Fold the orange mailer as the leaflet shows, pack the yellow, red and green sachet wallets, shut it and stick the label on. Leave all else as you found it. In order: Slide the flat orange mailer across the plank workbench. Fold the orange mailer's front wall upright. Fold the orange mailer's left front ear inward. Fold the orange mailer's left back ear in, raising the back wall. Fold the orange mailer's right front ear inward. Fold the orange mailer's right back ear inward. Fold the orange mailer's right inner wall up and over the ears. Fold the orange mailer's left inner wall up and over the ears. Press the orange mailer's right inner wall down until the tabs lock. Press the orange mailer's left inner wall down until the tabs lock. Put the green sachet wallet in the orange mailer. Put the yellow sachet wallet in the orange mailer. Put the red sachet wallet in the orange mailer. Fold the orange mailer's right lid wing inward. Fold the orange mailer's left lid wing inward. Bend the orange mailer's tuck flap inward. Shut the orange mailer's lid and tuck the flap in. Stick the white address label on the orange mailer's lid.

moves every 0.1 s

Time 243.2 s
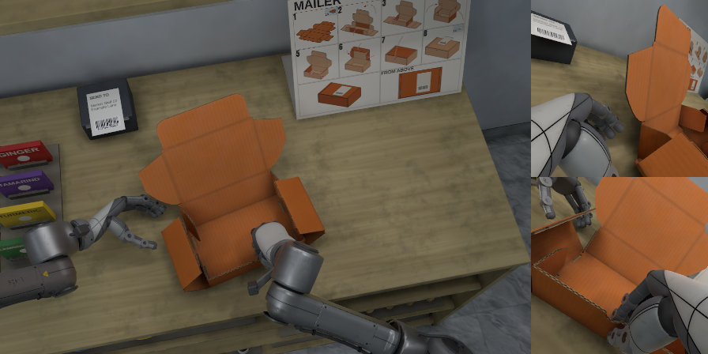C565 R495815345499600491462508592000t517543634i525556635m506557634r488557631e578792285 L434814362586549485495479402071t512492634i525405636m506405635r488405631e362723291

Rt504533484 L521494510501504500500e520498518
Rt504533484 L519493507500504500500e516496513
Rt504533484 L517492501500503500500e509495507
Rt504533484 L514493494
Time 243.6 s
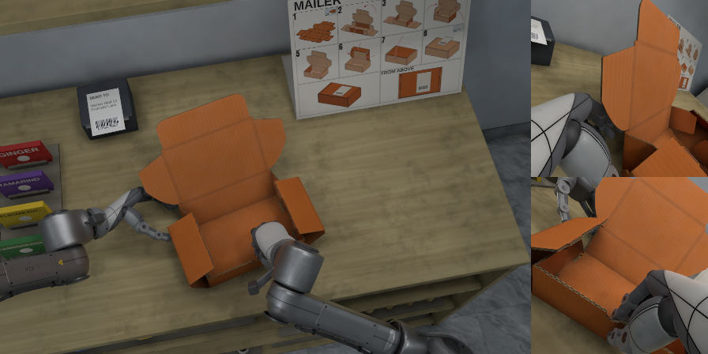C565 R495815345498600491462508592000t517543634i525556635m506557634r488557631e578792285 L442812366585549480489479403071t511493634i525405636m506405635r488405631e368722296

Rt503533484m500496499 L512494488500499501500
Rt503533484 L511494486500497502500
Rt503533484i496483491 L516498483498497502500t500500499e478529475
Rt503533484m500496498 L515499483496495502500i501501500e474554460
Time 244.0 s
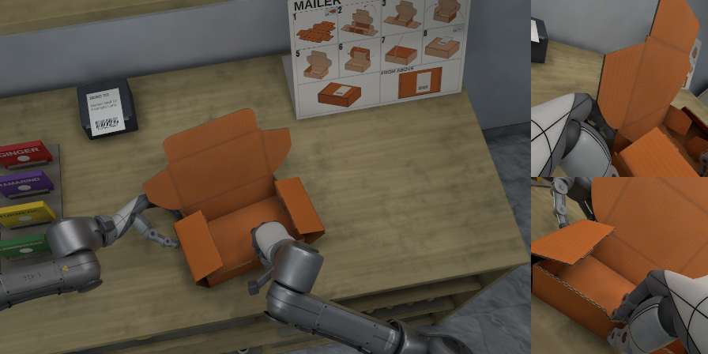C565 R495815345498600491462508592000t517543634i526556635m506557635r488557631e578792285 L448810361584550482492478403072t511493634i524404636m506405635r488405631e361727289

Rt503533484i495482491 L507497487497492502500i501502500
Rt503533484 L501496491498490501500
Rt503533484 L500497495499491500500i500503500
Rt503533484 L502499498500495499500
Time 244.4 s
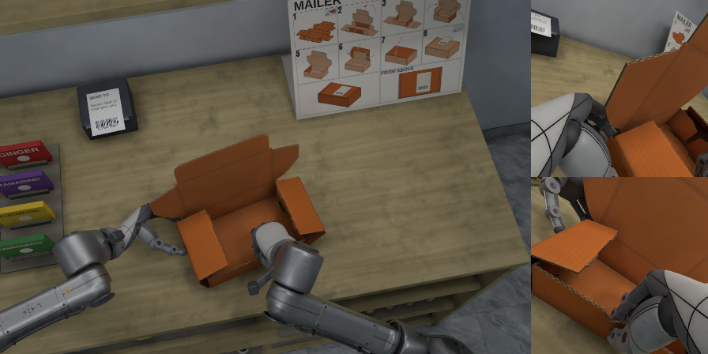C565 R495815345499600491462508592000t517543634i526556635m506557634r488557631e578792285 L450809357585552490504474404072t512493633i526404635m506405635r488405631e355751271

Rt503533484 Li499503500
R501505499t503533484 Lt500500501
Rt503533484
Rt503533484 L504499499500498500500i500503500
